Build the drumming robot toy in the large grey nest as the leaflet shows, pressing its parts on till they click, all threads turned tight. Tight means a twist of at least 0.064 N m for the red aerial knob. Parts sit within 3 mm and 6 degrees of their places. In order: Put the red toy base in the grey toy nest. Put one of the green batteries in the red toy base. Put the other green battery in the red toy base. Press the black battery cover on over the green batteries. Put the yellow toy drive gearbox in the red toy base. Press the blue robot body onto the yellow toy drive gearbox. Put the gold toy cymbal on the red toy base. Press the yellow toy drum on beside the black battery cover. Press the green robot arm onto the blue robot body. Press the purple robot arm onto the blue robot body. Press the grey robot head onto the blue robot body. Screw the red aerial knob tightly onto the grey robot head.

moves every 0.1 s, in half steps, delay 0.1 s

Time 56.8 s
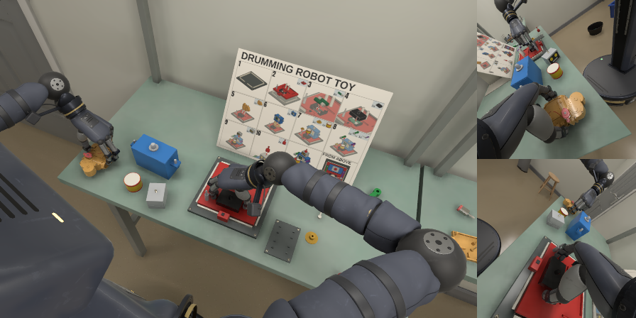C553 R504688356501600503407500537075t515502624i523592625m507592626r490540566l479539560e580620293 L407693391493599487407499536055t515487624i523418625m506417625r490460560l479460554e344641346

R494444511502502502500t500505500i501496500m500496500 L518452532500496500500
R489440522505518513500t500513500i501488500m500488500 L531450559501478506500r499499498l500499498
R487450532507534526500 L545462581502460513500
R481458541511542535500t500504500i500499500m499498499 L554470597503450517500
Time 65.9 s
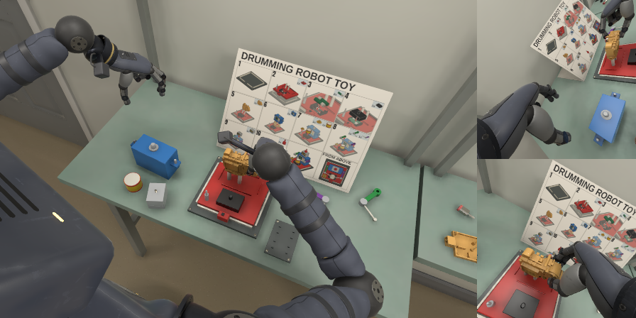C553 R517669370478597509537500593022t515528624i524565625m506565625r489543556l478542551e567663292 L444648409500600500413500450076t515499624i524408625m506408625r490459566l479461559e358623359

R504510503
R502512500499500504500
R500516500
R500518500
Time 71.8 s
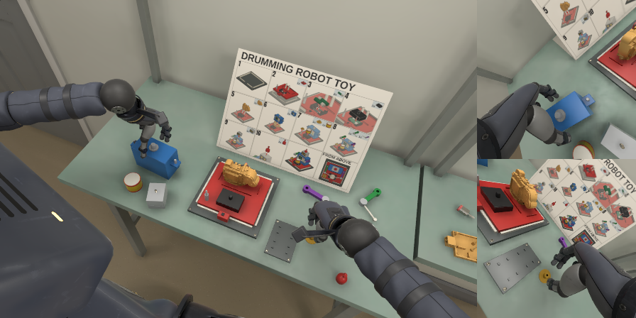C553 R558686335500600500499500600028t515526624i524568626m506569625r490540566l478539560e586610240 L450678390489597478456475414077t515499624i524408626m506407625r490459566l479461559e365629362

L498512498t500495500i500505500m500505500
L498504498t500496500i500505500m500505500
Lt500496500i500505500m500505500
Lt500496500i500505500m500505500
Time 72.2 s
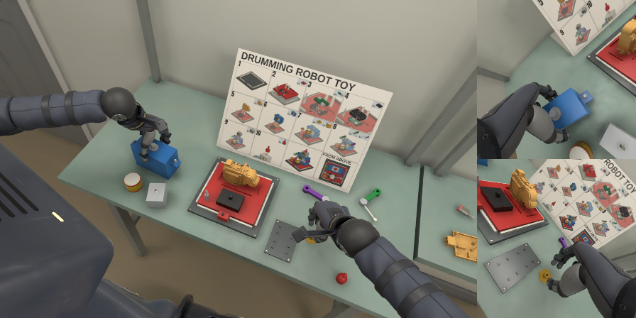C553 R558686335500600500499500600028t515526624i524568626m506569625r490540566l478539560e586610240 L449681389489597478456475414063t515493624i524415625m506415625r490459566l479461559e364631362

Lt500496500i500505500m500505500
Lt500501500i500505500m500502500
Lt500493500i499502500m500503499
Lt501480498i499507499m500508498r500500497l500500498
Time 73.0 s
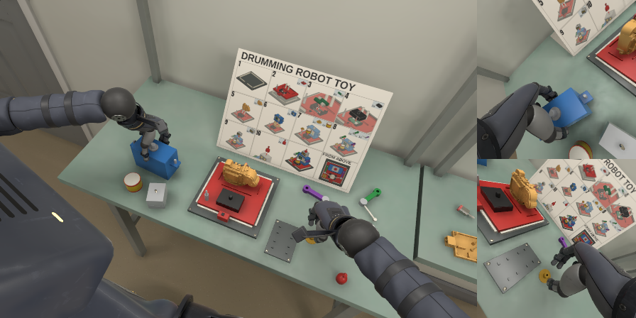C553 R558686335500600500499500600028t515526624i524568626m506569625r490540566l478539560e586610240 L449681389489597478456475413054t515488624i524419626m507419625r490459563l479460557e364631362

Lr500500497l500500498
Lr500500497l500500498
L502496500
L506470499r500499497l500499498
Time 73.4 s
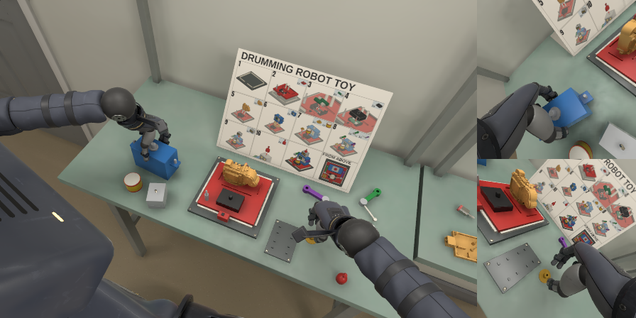C553 R558686335500600500499500600028t515526624i524568626m506569625r490540566l478539560e586610240 L449681389489597478456475413054t515488624i524419625m506419625r490460560l479460555e364631362

L513442498500502500500
L520434494500520500500
L524440491500542500500r499499498l500499498
L533440490500556500500
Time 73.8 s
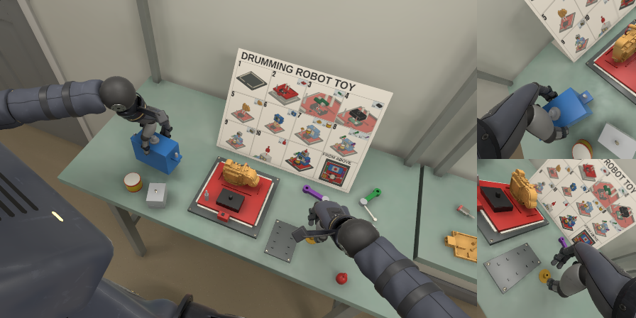C553 R558686335500600500499500600028t515526624i524568626m506569625r490540566l478539560e586610240 L452670388487597479448475418054t515488624i524419625m506419625r490459558l479459553e367626364

L539436490500560500500
L541434488500562500500
L542438486500562500500
L539446488500562500500
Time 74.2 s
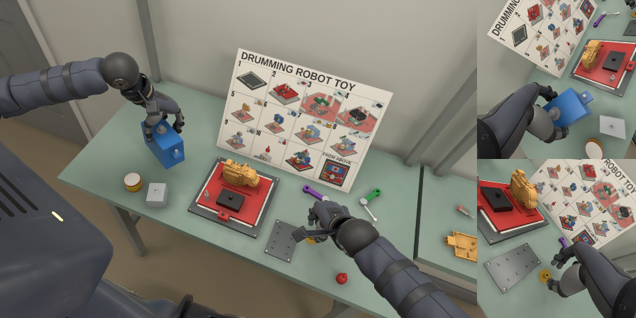C553 R558686335500600500499500600028t515526624i524568626m506569625r490540566l478539560e586610240 L459659386480597486421475444054t515488624i524419625m506419625r490458556l478458551e372622366

Re500498500 L539454488500562498500e543478511
L544462486500562498500
L546468485502560500500
L546476485502560500500
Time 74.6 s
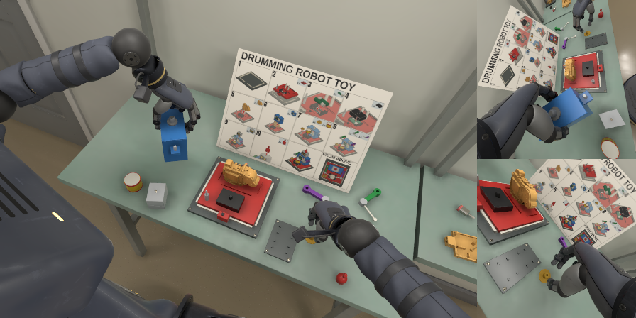C553 R558686335500600500499500600028t515526624i524568626m506569625r490540566l478539560e586610240 L468649384476597496404476485054t515488624i524419625m506419625r490458556l478458551e382618368

L546482485500562500500
L544488486500562498500
L541492488500562498500
L539496488500562500500
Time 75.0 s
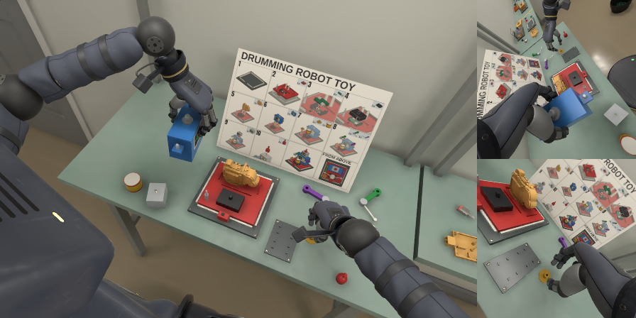C553 R558686335500600500499500600028t515526624i524568626m506569625r490540566l478539560e586610240 L478644381477597508407476529054t515488624i524419625m506419625r490458556l478458551e395617369

L542500486500562500500
L542504486500560500500
L542506486500560500500e564490489
L540508486500562498500
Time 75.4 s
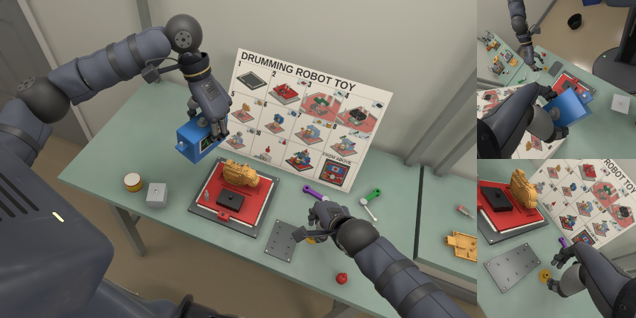C553 R558686335500600500499500600028t515526624i524568626m506569625r490540566l478539560e586610240 L487644379483597516429476566054t515488624i524419625m506419625r490458556l478458551e410617369

L539508488502562498500e565484483
L539510488500562500500e568476477
L541508488500562500500e565462472
L541510488500562500500e568458467
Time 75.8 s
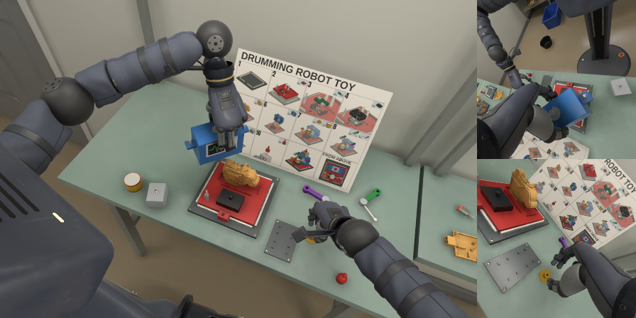C553 R558686335500600500499500600028t515526624i524568626m506569625r490540566l478539560e586610240 L496647376492597522466477591054t515488624i524419625m506419625r490458556l478458551e424613365

L537510489500562498500e568462465
L533510490500560498500e565468460
L528508493500558498500e561480460
L524508495500548500500
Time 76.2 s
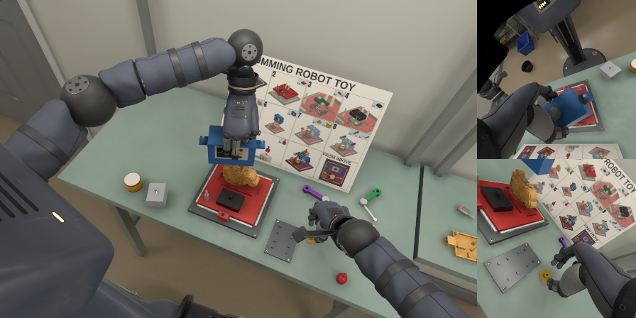C553 R558686335500600500499500600028t515526624i524568626m506569625r490540566l478539560e586610240 L505649374504597523509477597054t515488624i524419625m506419625r490458556l478458551e438606357

L522512494500536500500
L517520495502520500500
L513526497
L507518497500502500500
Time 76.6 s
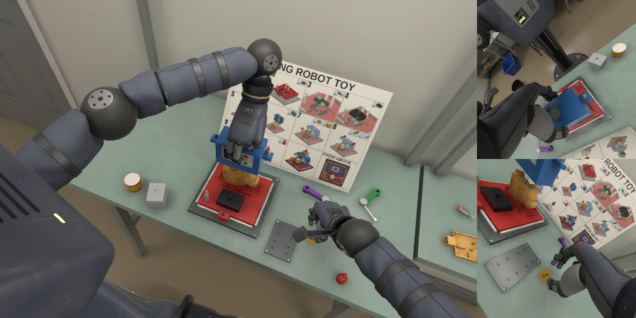C553 R558686335500600500499500600028t515526624i524568626m506569625r490540566l478539560e586610240 L510652373510597521535477591054t515488624i524419625m506419625r490458556l478458551e448606351

hold
hold
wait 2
L500500500
L500502500
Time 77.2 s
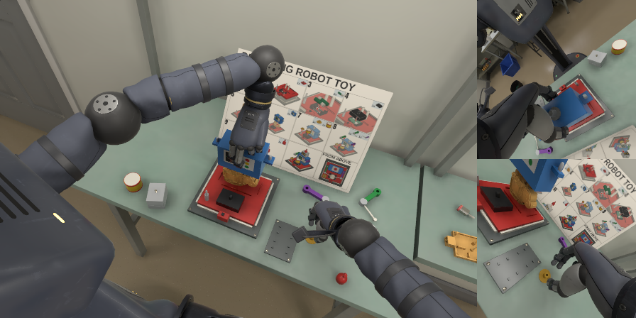C553 R558686335500600500499500600028t515526624i524568626m506569625r490540566l478539560e586610240 L510654372510597521536477591054t515488624i524419625m506419625r490458556l478458551e449608350

hold
hold
hold
R498500502 L496500501 B500500499
R495500505500498500500 L493500503 B500500496
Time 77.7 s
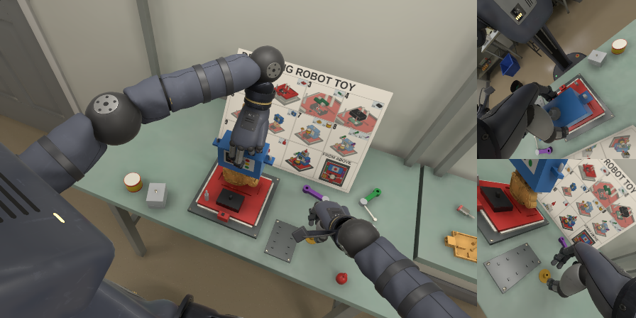C553 R558686335500600500499500600028t515526624i524568626m506569625r490540566l478539560e586610240 L511655372510597521536477591054t515488624i524419625m506419625r490458556l478458551e449608350

R494500507 L493500505498498500500 B500500492
R494498509500498500500 L491498504 B500500487
R494498511500498500500 L489498506500496500500 B500500483
R489500514500496500500 L484498509500496500500 B500500480
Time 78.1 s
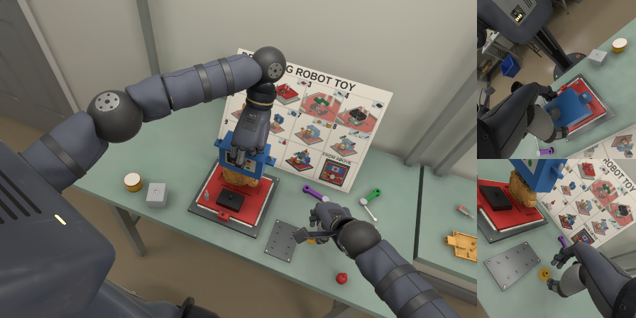C553 R559686334500600500500500600028t515526624i524568626m506569625r490540566l478539560e586614238 L512655372510597520537478590054t515488624i524419625m506419625r490458556l478458551e450608351

R484500519500494500500e502566509 L477498512500494500500 B500500479
R481500525500494500500e499578516 L473500513500494500500 B500500480
R479498530500492500500e498580522 L470500516500492500500 B500500480
R480502529500492500500 L468498518500492500500 B500500482
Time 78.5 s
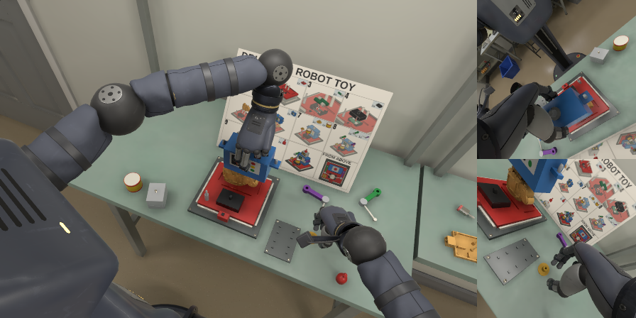C553 R561686331500600500502500600028t515526624i524568626m506569625r490540566l478539560e585627231 L514655370511597520539477589054t515488624i524419625m506419625r490458556l478458551e450608356

R480500529500492500500 L470498516500492500500 B499500484
R480498527500494500500 L472498515500494500500 B499500487
R483498521500494498500 L475500511500496500500 B500500490
R489500516 L482500509500496500500
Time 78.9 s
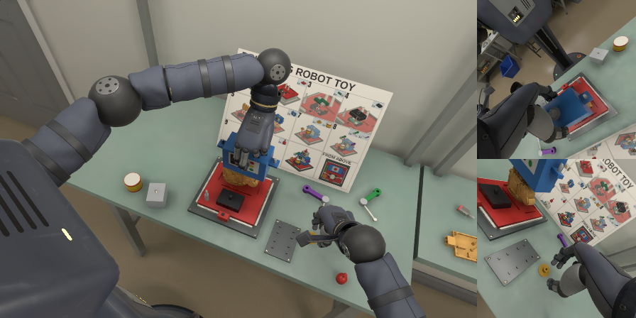C553 R560686332500600500501500600028t515526624i524568626m506569625r490540566l478539560e583641231 L513655371511597520538477590054t515488624i524419625m506419625r490458556l478458551e447608361

R489500516500496500500e494532519 L484500509500496500500
R489500516 L484498509498496500500e486490509
R492500511500498500500 L487498505e491490506
L495498503500498500500e496496501
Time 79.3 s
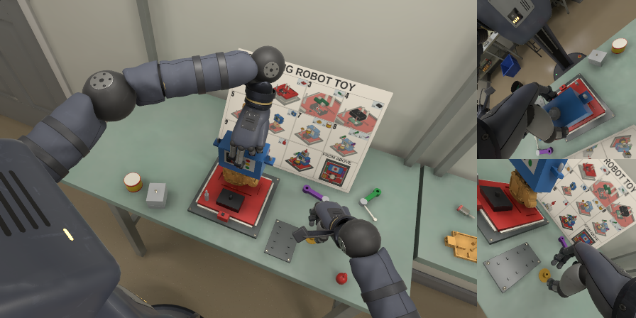C553 R558686335500600500499500600028t515526624i524568626m506569625r490540566l478539560e582648234 L511655373510597520536478591054t515488624i524419625m506419625r490458556l478458551e444607363

Le500500500
hold
hold
R498498500
hold
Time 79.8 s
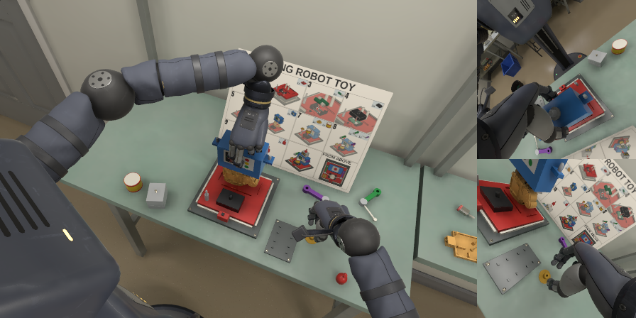C553 R558686335500600500498500600028t515526624i524568626m506569625r490540566l478539560e581648235 L510655373510597520535478591054t515488624i524419625m506419625r490458556l478458551e444607364

R500500500
L500502498
L500508498498502502500
L500512498496502501500
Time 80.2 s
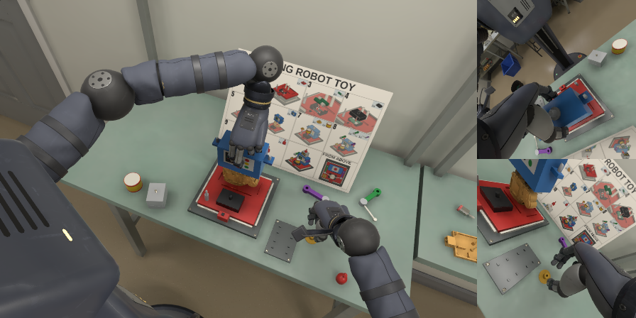C553 R558686335500600500499500600028t515526624i524568626m506569625r490540566l478539560e581648235 L510655373510597520535478591054t515488624i524419625m506419625r490458556l478458551e444607364

L500512500
L500518500
L500530500
L500540498
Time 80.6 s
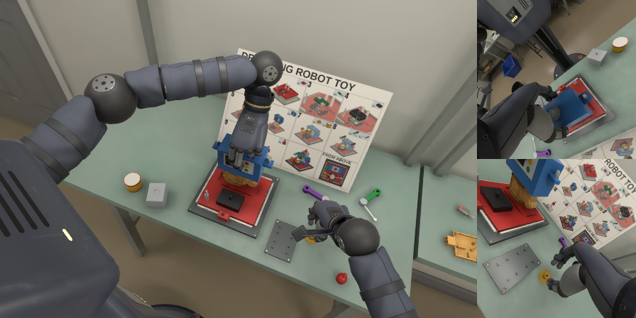C553 R558686335500600500499500600028t515526624i524568626m506569625r490540566l478539560e581648235 L510660373509598518536480591054t515488624i524419625m506419625r490458556l478458551e444610364

L500544500
L500544500
L498538500
L498530500
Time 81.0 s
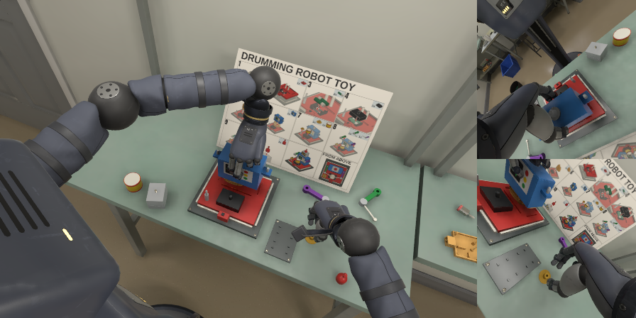C553 R558686335500600500499500600028t515526624i524568626m506569625r490540566l478539560e581648235 L511669373509598518536480591054t515488624i524419625m506419625r490458556l478458551e444614364

L500522500e500508500
L500514500e504498499
Le498500500
hold
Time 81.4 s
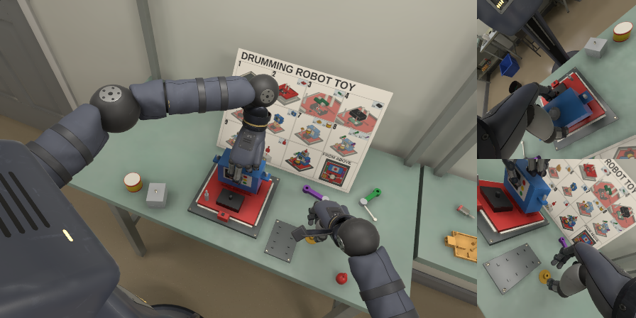C553 R558686335500600500499500600028t515526624i524568626m506569625r490540566l478539560e581649235 L511673373509598518536480591054t515488624i524419625m506419625r490458556l478458551e444617364

hold
hold
hold
L500504500500502502500
L500508498
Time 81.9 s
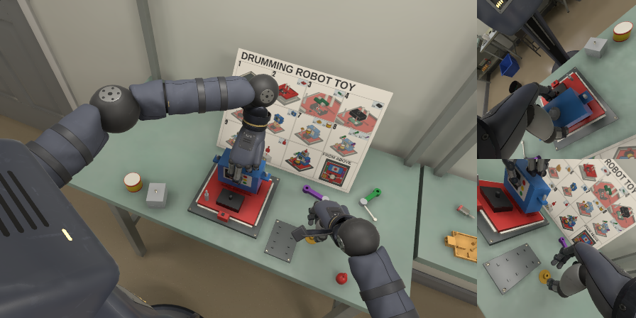C553 R558686335500600500499500600028t515526624i524568626m506569625r490540566l478539560e581648235 L511673373510598518536480591054t515488624i524419625m506419625r490458556l478458551e444617364

L500508498
L500506500
hold
hold
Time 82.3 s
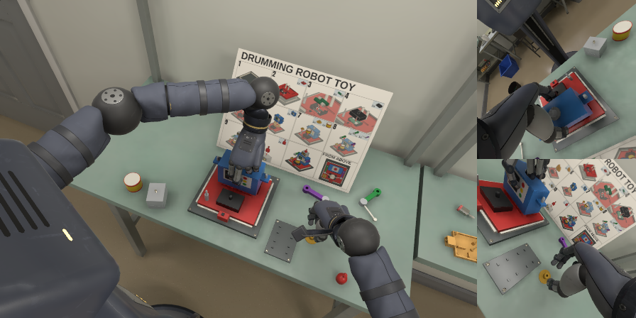C553 R558686335500600500499500600028t515526624i524568626m506569625r490540566l478539560e581648235 L511675373509598518537480591054t515488624i524419625m506419625r490458556l478458551e445618364

hold
L500510500
L500522500
L500524502
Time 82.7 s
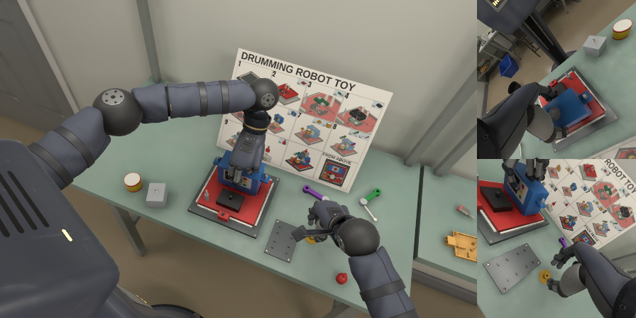C553 R558686335500600500499500600028t515526624i524568626m506569625r490540566l478539560e581648235 L511676373509598518537480591054t515488624i524420625m506420625r490458556l478458551e445619364

L500528502
L501528504t502466493i498515498m500515497r500499500
hold
hold
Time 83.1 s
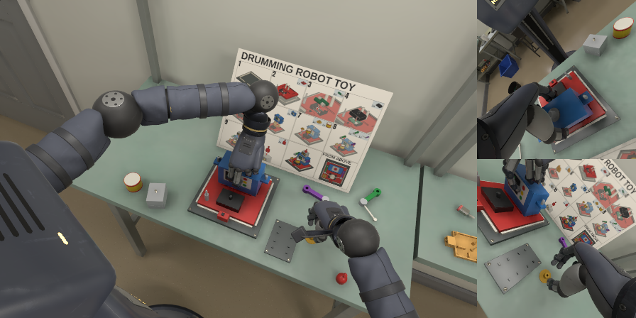C553 R558686335500600500499500600028t515526624i524568626m506569625r490540566l478539560e581648235 L511677372509598518537480591053t515490624i524421625m506421624r490458556l478458551e445620364

R502522500 L500512502t502468494i499513499m499513498
R502542500t500503500i500497500m500496500 L500502500t502477497i499509499m500509498
R500542500t500504499i500497499m500498499l501500499 L500502500t501492500i500503500m500503500
R500528500t500503500i500495500m500497500l501500500 Lt500501500i500499500m501500500
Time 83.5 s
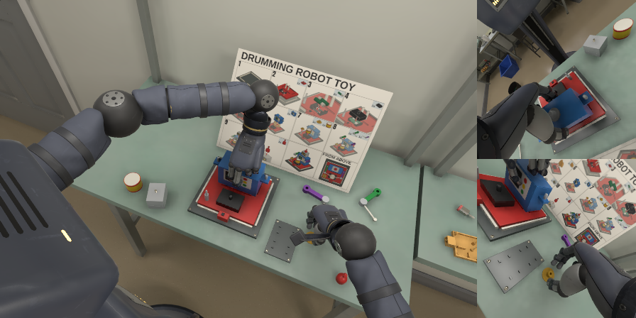C553 R558692335500600500499500600025t515527624i524567626m506567625r490540566l478539560e581649234 L511676372509598517537481591054t515490624i523421625m506421625r490457556l478458551e445619364

R498514498t500504500i500494500m500495500 Lt500502500i500498500m500499500
Rm500496500 Lt500503500i500497500m500497500
Rt500504500i500494499m500495500 Lt500503500i500496500m500496500
Rt500504500i500494499m500495500 Lt500505500i500493500m500492500r500501502l500500503
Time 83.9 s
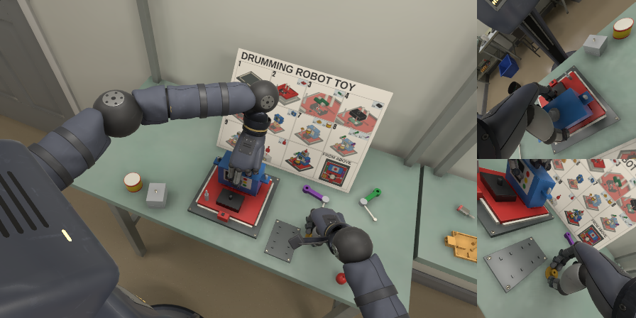C553 R558694335500600500499500600016t515531624i524561626m506562625r490540566l479539560e580650233 L511677372509598518537480591060t515493624i523418625m506419625r490457556l478458551e445620364

Rt500499500i500494500 Lt500503500r500502506l500501503
R500500500i500501500m500495500 Lt500501500r500501504l501502506
Ri500503500m500495500 Lt500499500i500498500r500501503l500501504
Rm500495500 Lr500500502l500500503
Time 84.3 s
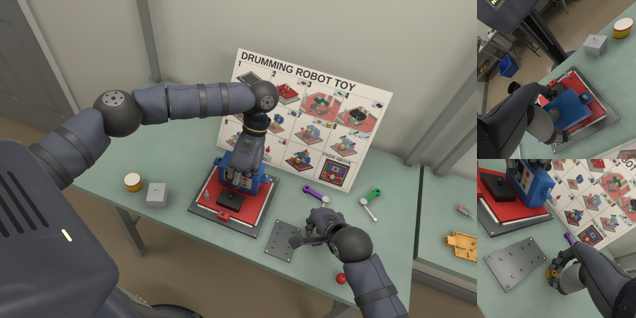C553 R558694335500600500499500600011t515531624i524558625m506556625r490540566l479539560e580650233 L511677372509598518537480591070t515496624i523412625m507411625r490459561l478460556e445620364

Rm500495500 Ll500500502
Rt500503500i500499500m500499500 Lr500500502
Rt500509498i499496499m500498498r500500498l500500498 Lr500500502
Rt501515496i499493498m500497497r500500497l500500497 Lr500500502l501500501
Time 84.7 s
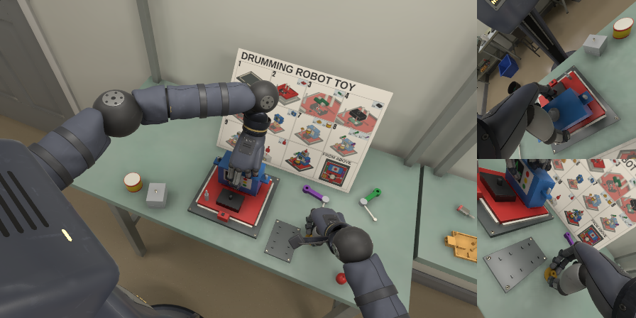C553 R558694335500600500499500600011t515531624i524559625m506553625r490540566l479539560e580650233 L511677372509598518537480591069t515496624i523411625m507411625r490459563l478460558e445620364

Rt501514496m500495497l501500497 Lr500500502
Ri499493498m499494497r500500497l501500497 Lr500500502
Rr500500497 Ll500501501
Rl500500498
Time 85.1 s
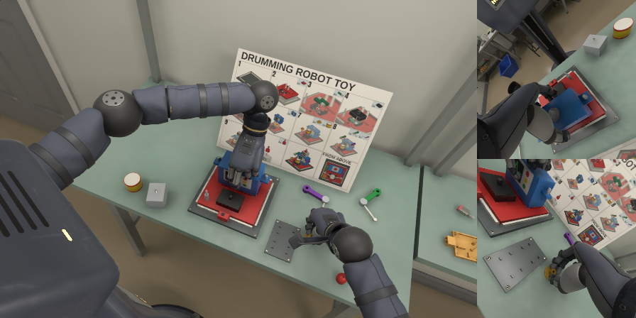C553 R558694335500600500499500600004t516535624i524557625m506552624r490540562l479539556e580650233 L511677372509598518537480591069t515496624i523411625m507411625r490459565l479460559e445620364

Rt500509497m500497499r500500497l500500498
Rt500506498m501501501l500500498
R500496500r500501497l500501498 L500494500
R493472503l500501498e502498500 L496468499e498476502
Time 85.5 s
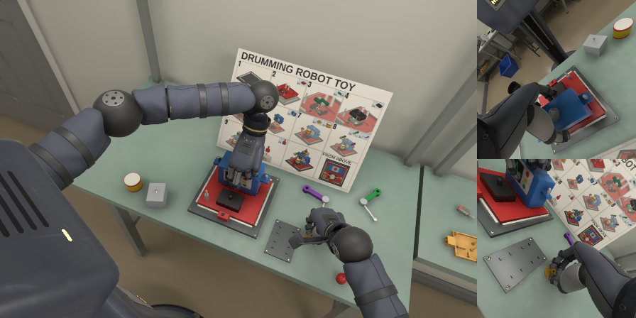C553 R558694335500600500499500600003t515536624i524558625m506550623r490540559l479539553e580650234 L511677372509598518537480591069t515496624i523411625m507411625r490459566l478461560e445619364

R482444507r500501498e505496517 L488440498500498500500e486462507
R459424512500498500500 L458428497498486502500e448462526
R437420520500496500500m500501501r499501499l500501499 L425434499493472503500t500495500i500505500m500504500e408468540
R423420527500496500500 L398450501491462502500t500496500i500503500m500502500e378478546
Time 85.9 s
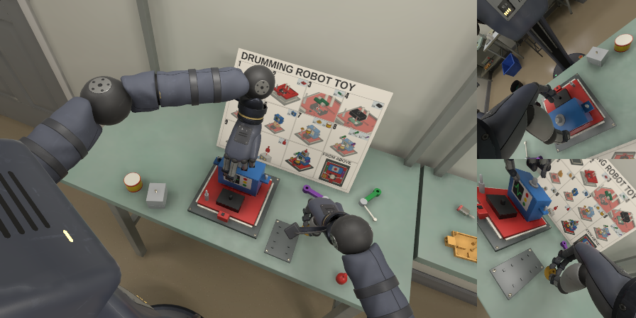C553 R550680337500600500497500600003t515536624i524557625m506550623r490541557l479540552e581652241 L502663372506598517528482594068t515495624i523412625m507412625r490459566l478461560e435612369

R417428528500496500500 L385468501489458502500t501491500i500505500m500504500r500500498l501500498e361492541
R410440531500494500500t501508498i498492497r500501499l500501499 L382478498489458502500t500499500i500502500m500501500r500501500l501500500e355498530
R402456531500494500500t501509497m500499500 L380486496489458502500t500494500i500505500m500504500r500500499l500500499e356498515
R397474534500494500500i498491497r500502499 L380498496490458500500t500501500i500500501m500501500r500500501l500500501e354506503
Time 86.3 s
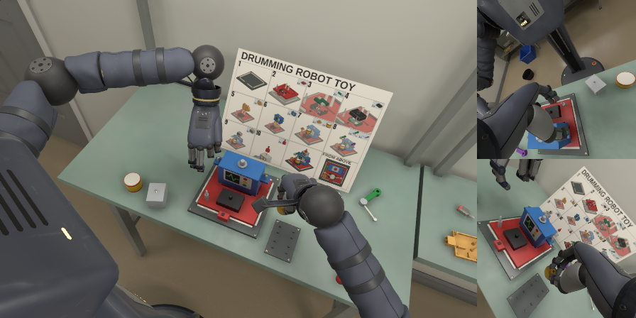C553 R534668343500600500494500600003t515536624i524558625m506550624r490542556l478541551e579656258 L481658371501599513502487599059t515489624i523416625m507415625r490460565l479461559e412610375

R393490535500494500500t501507498m500500501 L382512498490458500500t500501500i500499500r500500501e359518491
R393502535500494500500m500501501 L386530497490460500500e362522478
R393514533500494500500 L391544496490462500500i500499500e368526467
R397520532500496500500i498492497 L401558496492464498500e382530459
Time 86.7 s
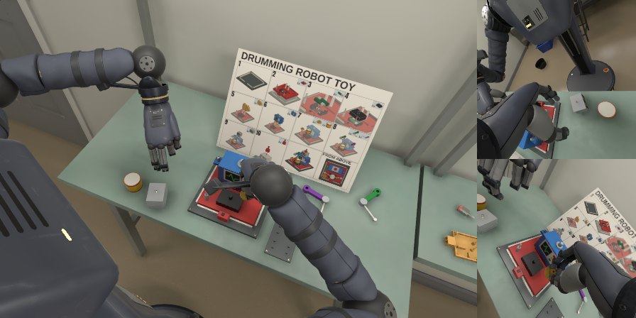C553 R511667350500600500490500599003t515536624i524557625m506550624r490543556l478542551e569661282 L456662371499600506472494596059t515490624i523416625m507416625r490460566l479461560e382613373

R404522531500496500500 L413566498492468498500
R417526526500496500500 L427568499494474499500
R436526522500496500500 L445560499496480499500
R461528512 L470550498498488500500
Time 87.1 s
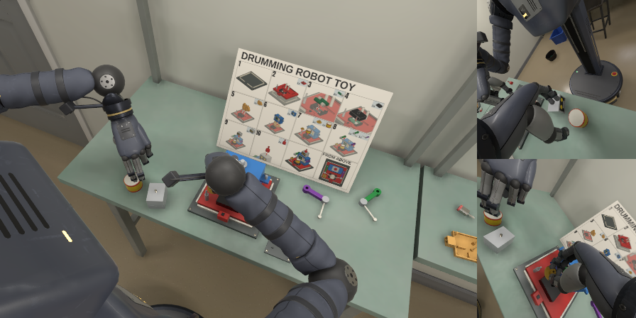C553 R492671357501600500487500599003t515536624i524557625m506550624r490543556l478542551e556665297 L438676370500600501452499588059t515490624i524416626m507416625r490460566l479461560e360620365

R481528504 L488538500
R494518501 L498522500
hold
hold
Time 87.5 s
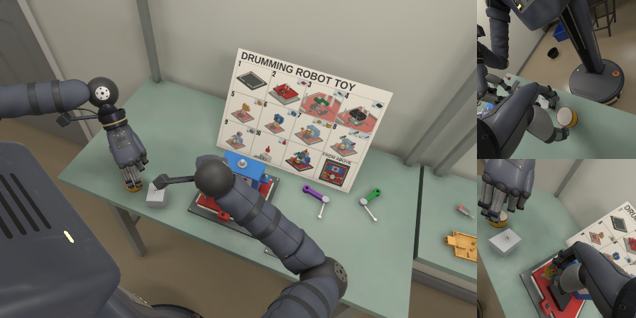C553 R488676358501600500486500599003t515536624i524557625m506550624r490543556l478542551e552667299 L436683370500600500449500586059t515490624i524416626m507416625r490460566l479461560e356623362

hold
hold
R504502501
R504504503502498500500
R502506502
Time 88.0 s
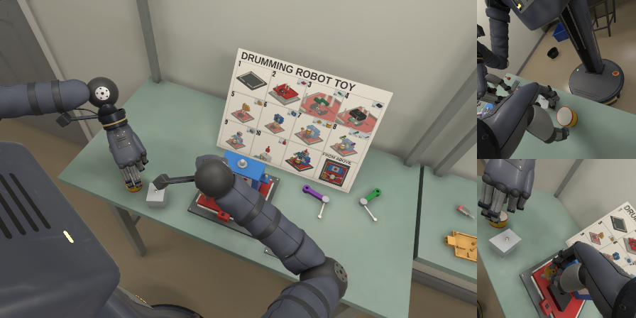C553 R488676358501600500486500599003t515536624i524557625m506550624r490543556l478542551e552667299 L436683370500600500449500586059t515490624i524416626m507416625r490460566l479461560e356623362

R500506500
R500506498
R500504498
R502502498
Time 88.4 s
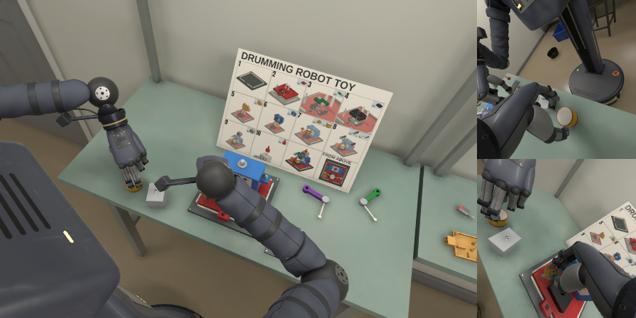C553 R488677358500600501485499599003t515536624i524557625m506550624r490543556l478542551e553668298 L435682370500600500449500586059t515490624i524416626m507416625r490460566l479461560e356623362

R504502501
R502506500
R500510500
R498508500
